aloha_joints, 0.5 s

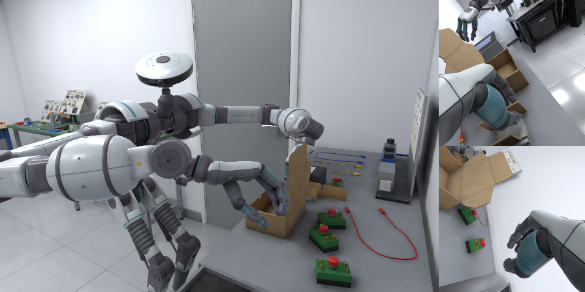R joints 114 78 -80 113 78 -27 -25, 785 -356 1096, 68 -5 -73, 46 81 37, 24, tips 22 36 153, 30 80 154, 6 81 155. L joints 112 55 -84 104 117 -59 -49, 676 135 954, -1 -11 -99, -1 99 -11, 20, tips 21 -37 153, 30 -78 154, 6 -78 154. Torso joints 398. Base. Camera 997 -856 1403, -54 80 -26, 83 55 -5
[1.963, 0.961, -1.473, 1.817, 2.046, -1.036, -0.863, 0.17, 0.021, -0.037, 0.153, 0.030, -0.078, 0.154, 0.006, -0.078, 0.154, 1.993, 1.363, -1.388, 1.971, 1.368, -0.465, -0.430, 0.20, 0.022, 0.036, 0.153, 0.030, 0.080, 0.154, 0.006, 0.081, 0.155, 0.398, 0.000, 0.000, 0.000]

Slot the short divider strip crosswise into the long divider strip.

[1.963, 0.961, -1.473, 1.818, 2.046, -1.036, -0.862, 0.04, 0.021, -0.047, 0.153, 0.030, -0.071, 0.154, 0.006, -0.070, 0.154, 1.993, 1.363, -1.388, 1.971, 1.367, -0.465, -0.430, 0.21, 0.021, 0.036, 0.154, 0.030, 0.081, 0.154, 0.006, 0.081, 0.154, 0.398, 0.000, 0.000, 0.000]
